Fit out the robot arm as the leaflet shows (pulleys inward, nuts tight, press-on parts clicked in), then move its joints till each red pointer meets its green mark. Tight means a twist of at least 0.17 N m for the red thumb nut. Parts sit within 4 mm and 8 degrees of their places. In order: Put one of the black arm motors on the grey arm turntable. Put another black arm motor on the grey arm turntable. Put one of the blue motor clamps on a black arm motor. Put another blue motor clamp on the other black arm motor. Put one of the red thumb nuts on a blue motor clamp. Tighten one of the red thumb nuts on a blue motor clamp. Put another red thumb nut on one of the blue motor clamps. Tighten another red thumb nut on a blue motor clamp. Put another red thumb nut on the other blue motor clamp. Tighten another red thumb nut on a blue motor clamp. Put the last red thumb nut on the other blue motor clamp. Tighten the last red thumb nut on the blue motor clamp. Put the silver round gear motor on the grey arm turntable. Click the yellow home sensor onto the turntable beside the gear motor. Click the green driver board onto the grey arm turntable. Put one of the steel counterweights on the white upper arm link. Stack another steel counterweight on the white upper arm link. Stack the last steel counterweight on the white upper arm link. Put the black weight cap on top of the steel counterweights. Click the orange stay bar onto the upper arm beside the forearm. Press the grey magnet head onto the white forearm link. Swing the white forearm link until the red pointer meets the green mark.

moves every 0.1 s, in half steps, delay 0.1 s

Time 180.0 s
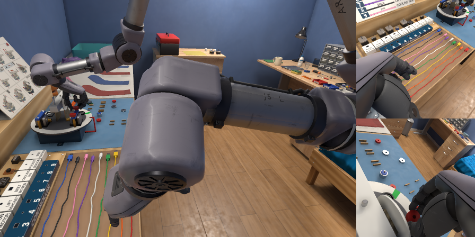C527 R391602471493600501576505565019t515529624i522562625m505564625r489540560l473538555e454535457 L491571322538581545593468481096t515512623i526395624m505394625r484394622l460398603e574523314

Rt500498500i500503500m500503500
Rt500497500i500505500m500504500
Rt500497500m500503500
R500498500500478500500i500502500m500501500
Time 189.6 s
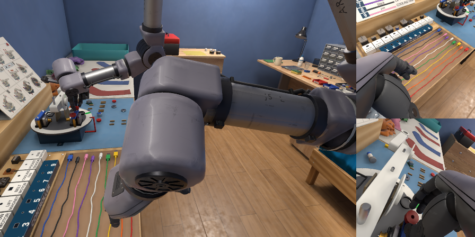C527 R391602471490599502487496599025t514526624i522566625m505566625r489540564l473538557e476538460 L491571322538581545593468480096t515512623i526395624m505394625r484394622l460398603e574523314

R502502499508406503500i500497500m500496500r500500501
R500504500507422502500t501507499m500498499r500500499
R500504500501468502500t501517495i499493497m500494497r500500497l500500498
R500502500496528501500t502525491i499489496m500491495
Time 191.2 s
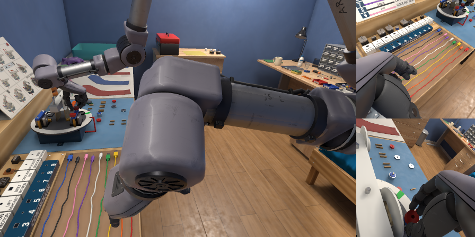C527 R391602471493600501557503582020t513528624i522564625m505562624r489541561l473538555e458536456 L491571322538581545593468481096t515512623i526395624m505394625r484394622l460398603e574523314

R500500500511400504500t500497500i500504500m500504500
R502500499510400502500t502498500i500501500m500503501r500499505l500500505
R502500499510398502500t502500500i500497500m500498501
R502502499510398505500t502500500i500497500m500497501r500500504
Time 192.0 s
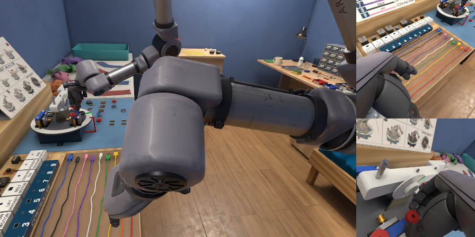C527 R391602471488599502433490573021t515527624i522564625m505562625r489540566l473538560e490533471 L491571322538581545593468481096t515512623i526395624m505394625r484394622l460398603e574523314

R497502500492570499500t502522492i499489496m500491496l500500497
R496500501489594499500t504522493i499488496m500490496r500500497
R496500501489600499500i499488496r500500497l500500498
R496500501490602498500t504522492l500500498
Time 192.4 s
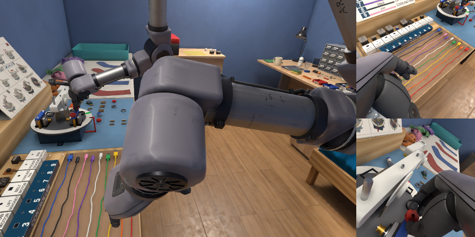C527 R391602471489599501478496598016t514531623i522562625m505560624r489540562l473538556e482537463 L491571322538581545593468481096t515512623i526395624m505394625r484394622l460398603e574523314

R496500501492604497500t504522492i499490497m500492497r500500497l500500498
R497500503492604497500t504519494i499491498m500493498l500500498
R497500503490596498500t502509498i500496499m500497499r500500499l500501500
R497500503492580497500t501500500i500500499m500499500r500500502l500500501
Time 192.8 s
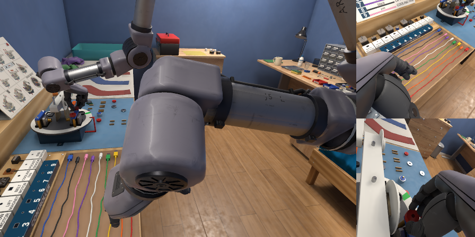C527 R391602471491600502544502590016t514530624i522562625m505560624r489540559l473538554e463537456 L491571322538581545593468481096t515512623i526395624m505394625r484394622l460398603e574523314

R497500503495552497500t501500500i500501500m500500499
R498500501t501500500m500501500
Ri500501500
R498500501500502500500t501499500i500502500m500502500
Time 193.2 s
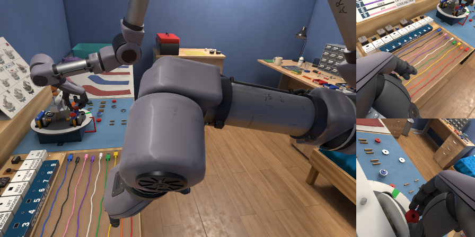C527 R391603471493600501575505566020t513528624i522563625m505561624r489540561l473538555e454535456 L491571322538581545593468481096t515512623i526395624m505394625r484394622l460398603e574523314

Rt501497499i500504500m500504500
Rm500504500
Ri500501500
R501498502501484502500t500499500i500501500m500502500r500500502l500500502
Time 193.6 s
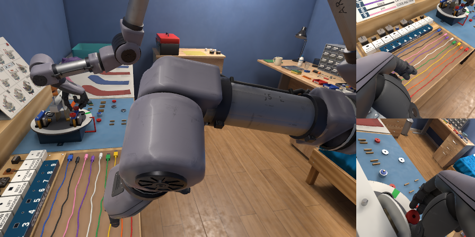C527 R391602471493600501576505565026t514525623i522567625m505565624r489540561l473538555e454535456 L491571322538581545593468481096t515512623i526395624m505394625r484394622l460398603e574523314

R501496502504456502500t501500501m500502501r500500504l500500503
R503496500507430502500i500502500m500502501l500500503
R502498499508412501500m500502501r500500503l500500502
R502500499511400501500
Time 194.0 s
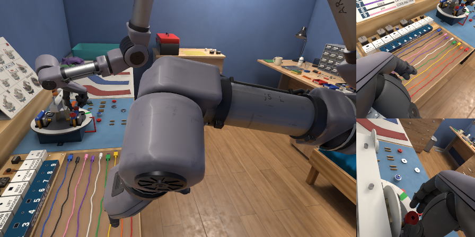C527 R391602471492600501553503585028t515525624i522568625m505567625r489540564l473538558e461537456 L491571322538581545593468480096t515512623i526395624m505394625r484394622l460398603e574523314

R500502497511398504500l500500501
R502502499511398504500t500503500i500498500m500497500
R502500499511400504500t500505500i500497500m500496500
R502502499508406503500t500505500m500496500
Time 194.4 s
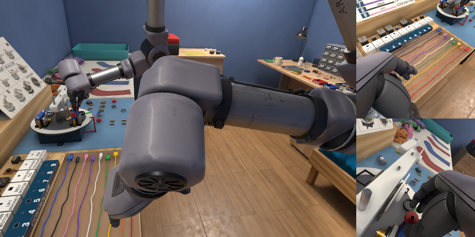C527 R391602471489599503470494595026t515526624i522568625m505567625r489540566l473538559e479537462 L491571322538581545593468480096t515512623i526395624m505394625r484394622l460398603e574523314

R503504500505418503500t500499500i500497500m500496500
R503504500503458503500t500499500i500497501m500496500
R501504502498518501500
R496502498492564499500t500501500i500501500m500501500
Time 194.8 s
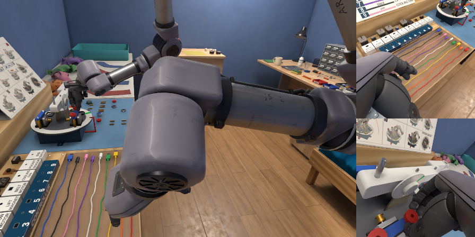C527 R391602471487599502434490574021t515527624i522564625m505562625r489540566l473538559e490532472 L491571322538581545593468480096t515512623i526395624m505394625r484394622l460398603e574523314

R497500500489590499500t500511497i500497498m500496498r500500499l500500499
R498500501490600498500t501521494i499492497m500491496r500500497l500500497
R499500498490604498500t502526491i499489497m500488495
R498498501490600498500t504524491r500500497
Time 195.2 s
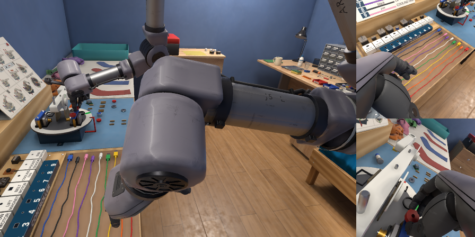C527 R391603471489599502494498600016t513530624i522563624m505560624r489540564l473538558e479537461 L491571321538581545593468481096t515512623i526395624m505394625r484394622l460398603e574523314

R497498503489604496500t505524492i499489497r500500497l500500498
R498498504490596495500t503512496i500495498m500495498r500500499l500500499
R498498504492584497500t500499500i500501500m500501500r500500502l500500501
R500496503r500500502
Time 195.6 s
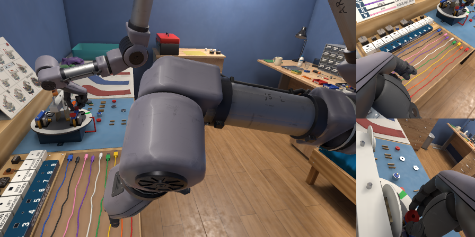C527 R391603471492600501562504578016t513529624i522562624m505560624r489540561l473538556e460537456 L491571322538581545593468481096t515512623i526395624m505394625r484394622l460398603e574523314

R498494501502484499500i500502500m500501500
R500496500507436499500t501500500m500501500
R500498500510412502500i500502500
R500498500510402502500t500498499i500503500m500503499
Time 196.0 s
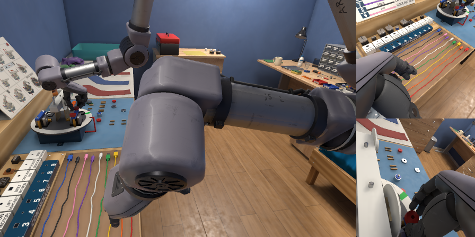C527 R391602471492600502545502589021t513528624i522564624m505562624r489540563l473538557e461537456 L491571322538581545593468481096t515512623i526395624m505394625r484394622l460398603e574523314

R502500499510398502500t500498499
R502502499511400504500t502501500i500499501m500502501r500500503l500500502
R503502500511400504500t502499501m500503502
R502502499508406503500t501499501i500497501l500500502
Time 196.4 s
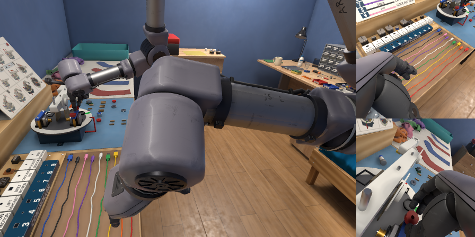C527 R391602471489599503471494596024t514526624i522566625m505565624r489540565l473538558e479537461 L491571322538581545593468480096t515512623i526395624m505394625r484394622l460398603e574523314

R502504499505416503500t500501500i500499500m500500501
R502504499503458503500t501511497i500495498m500494498r500500499l500500499
R501502502497520503500t500502500i500498500m500498500r500500501l500500501
R497502500492564499500t500498501i500500501m500497500r500500501
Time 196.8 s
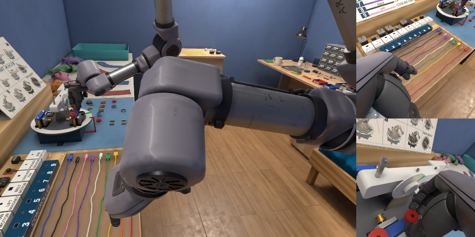C527 R391602471487599502434490575019t515529623i522563625m505563625r489540566l473538559e490533472 L491571322538581545593468480096t515512623i526395624m505394625r484394622l460398603e574523314

R496500501490588498500t501507499i500496499m500498499r500500499l500500499
R497500500489600499500t502518495i499491497m500492497r500500497l500500497
R499500498490602498500t503525491i499488495m500490495
R498500501492604497500t503521493i499490496m500491496r500500497l500500498
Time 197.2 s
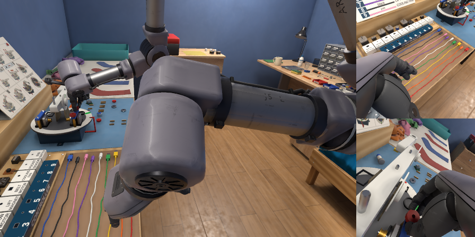C527 R391603471488599501494498600017t514530624i522562625m505561624r489540564l473538558e479537461 L491571322538581545593468481096t515512623i526395624m505394625r484394622l460398603e574523314

R500498503490604495500t503521493i499488496m500490496r500500497l500500498
R500498503489596496500t502511497i500494498m500495498r500500499l500500499
R500498503492582497500t501500500i500500501m500500501r500500502l500500501
R501496502t501500500i500501500m500501500
